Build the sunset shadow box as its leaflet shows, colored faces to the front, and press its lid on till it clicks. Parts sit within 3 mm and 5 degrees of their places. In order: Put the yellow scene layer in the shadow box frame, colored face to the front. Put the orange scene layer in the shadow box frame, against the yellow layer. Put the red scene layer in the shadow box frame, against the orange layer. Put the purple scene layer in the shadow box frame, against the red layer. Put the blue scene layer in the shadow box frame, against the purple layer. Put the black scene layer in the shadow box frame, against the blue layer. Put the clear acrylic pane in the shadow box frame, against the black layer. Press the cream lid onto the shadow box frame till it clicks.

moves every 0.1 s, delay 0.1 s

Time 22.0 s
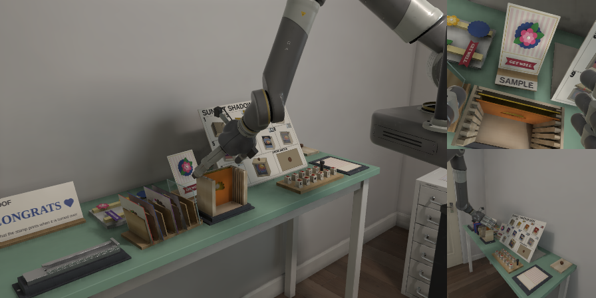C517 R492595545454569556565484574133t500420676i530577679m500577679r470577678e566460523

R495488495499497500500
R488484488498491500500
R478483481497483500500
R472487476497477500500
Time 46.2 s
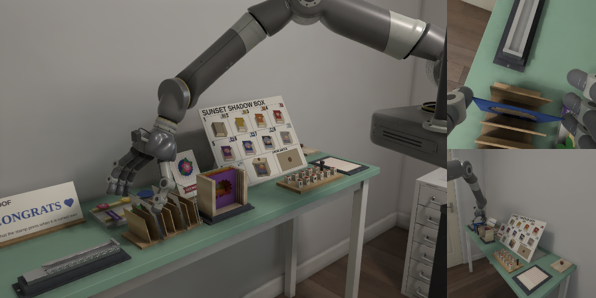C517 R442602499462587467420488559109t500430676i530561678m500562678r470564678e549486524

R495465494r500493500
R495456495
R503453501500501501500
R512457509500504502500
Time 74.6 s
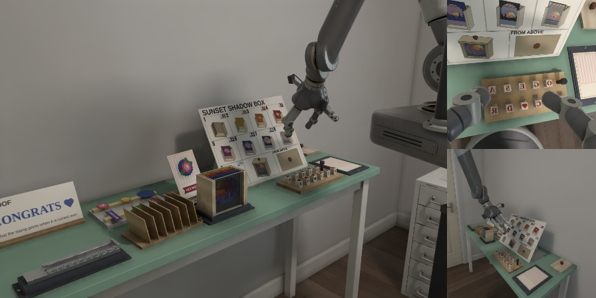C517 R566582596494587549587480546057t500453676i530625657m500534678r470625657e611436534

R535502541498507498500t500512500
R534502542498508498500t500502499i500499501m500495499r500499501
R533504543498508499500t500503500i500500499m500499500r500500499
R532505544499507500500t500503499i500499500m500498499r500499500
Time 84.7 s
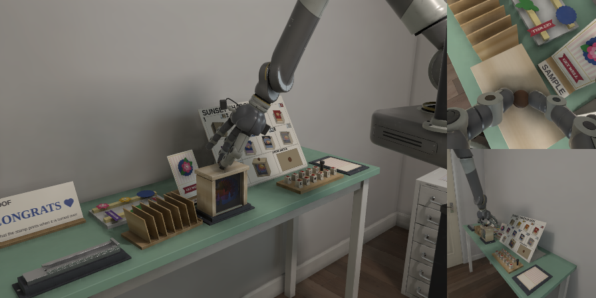C517 R497593542446584496485496599015t500479676i530595676m500517678r470595676e580449530

R501504500
hold
hold
hold
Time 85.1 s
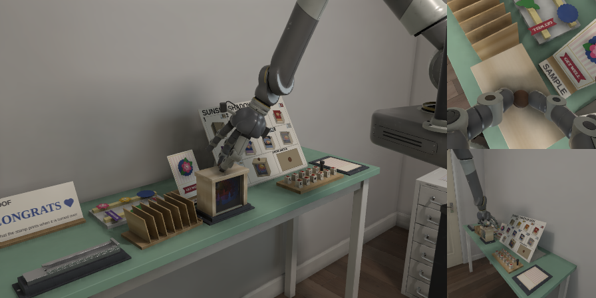C517 R497595542446584496485496599015t500479676i530595676m500517678r470595676e579450530

R500502500
R500505500
R500506500
R501508501t500508497m500487495
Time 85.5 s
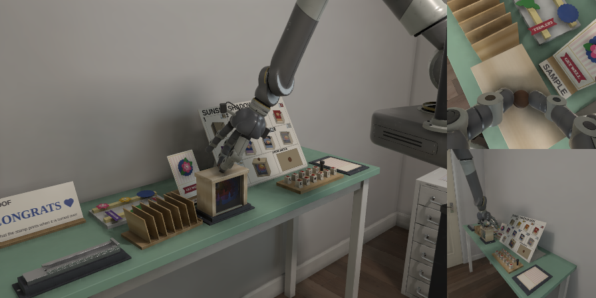C517 R497595542446584495485496599015t500479675i530595676m500518678r470595676e578450530

R500509501t500510497m500483494
R500510501t500512496m500480492
Rt500514495m500477491
Rt500515494m500475489
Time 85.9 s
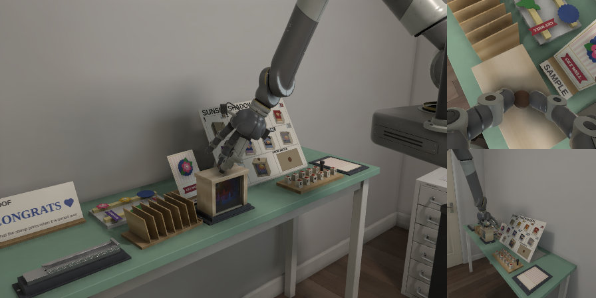C517 R497596541445584495485496599015t500480675i530595676m500518678r470595676e578451530

Rt500516494m500474488
hold
Rt500512496m500480492
R501507501t500504499m500493498
R501505501t500499500m500501500
R501503501t500498500m500502500
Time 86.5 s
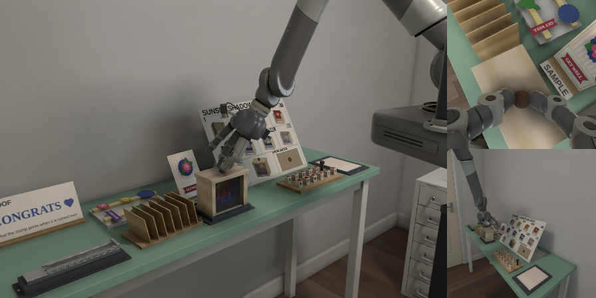C517 R497596541446584495485497599015t500480675i530595676m500518678r470595676e578451530

R501501501t500496500m500503500
R501500501t500495500m500504500
R501497500t500494501i500510495m500505500r500510495
R501489500t500484501i500519490m500512500r500519490
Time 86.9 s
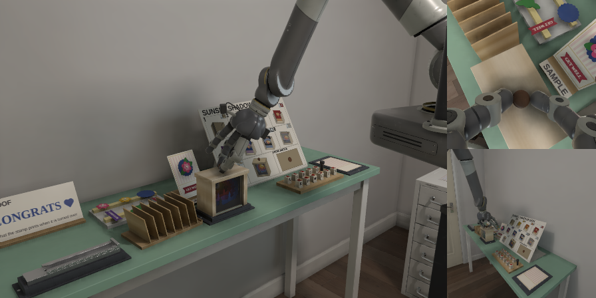C517 R497596542446584495485496599022t500476674i530595676m500522678r470595676e579450530

R501481500t500480501i500522486m500517500r500520488
R504478500t500485501r500515490e523488513
R505478500m500509500r500506495e526489515
R505479501i500507495r500506495e525490513
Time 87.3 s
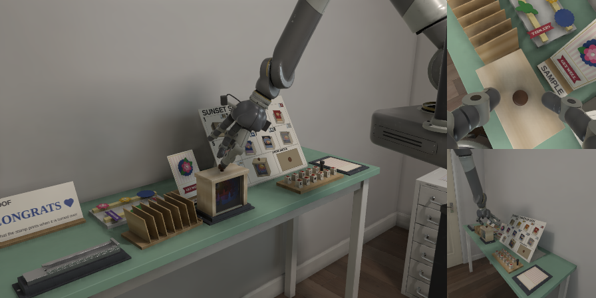C517 R498589542446584496485495599053t500460676i530614666m500537678r470614666e585446532

R505479500i500507495r500506495e521490504
R509475501r500506494
R515469501i500505495
R518470500i500506495r500502498
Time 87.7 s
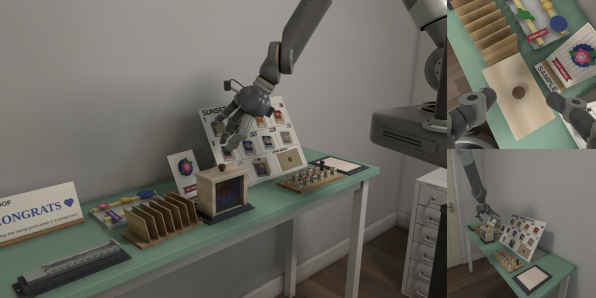C517 R500578542446584496485495599059t500458676i530619662m500540678r470623659e595441532

R516478501r500503497
R510488502r500503497
Rr500505496
Rr500503497
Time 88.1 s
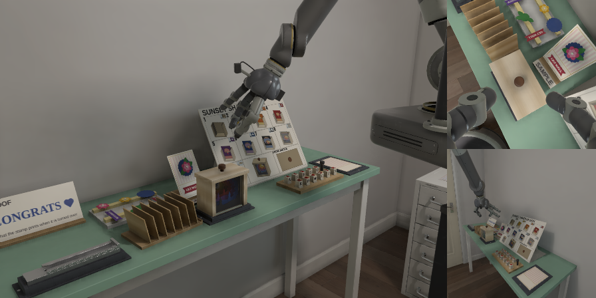C517 R507568543446584496485495599059t500457676i530625657m500540678r470620661e604435523

hold
Rr500505496
Rr500505496
hold
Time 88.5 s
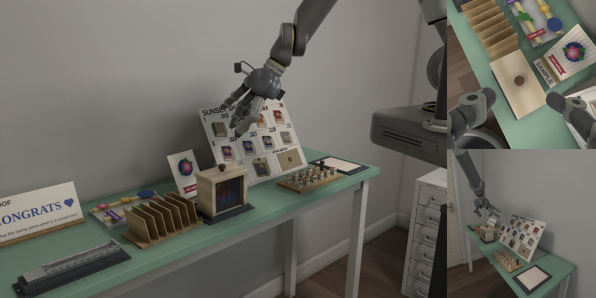C517 R507568543446584496485496599059t500457676i530625657m500540678r470619662e604435522

Rr500503497
hold
hold
hold
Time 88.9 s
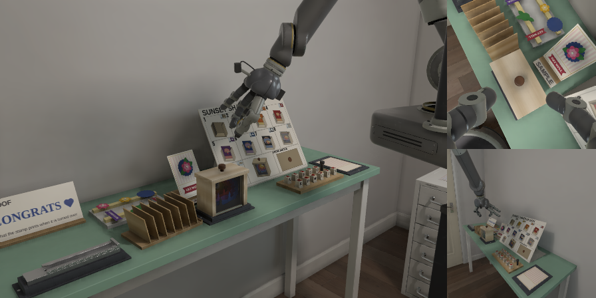C517 R507568543446584496485496599059t500457676i530625657m500540678r470624657e604435522

hold
hold
hold
hold
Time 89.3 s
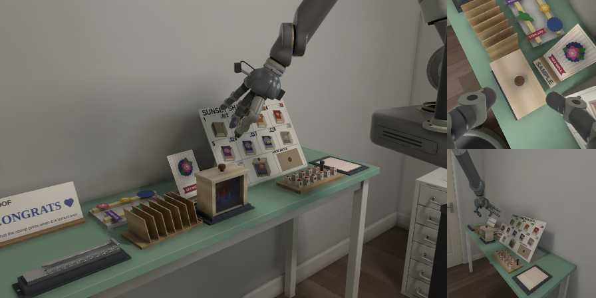C517 R507568543446584496485496599059t500457676i530625657m500540678r470625657e604435522

hold
hold
hold
hold
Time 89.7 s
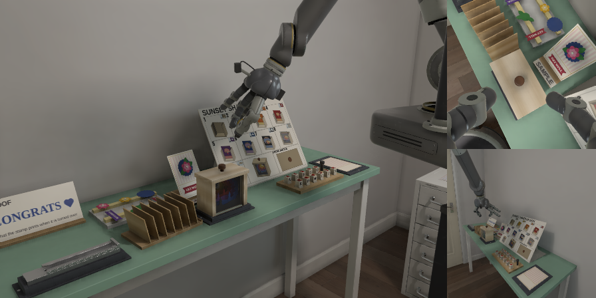C517 R507568543446584496485496599059t500457676i530625657m500540678r470625657e604435522

done
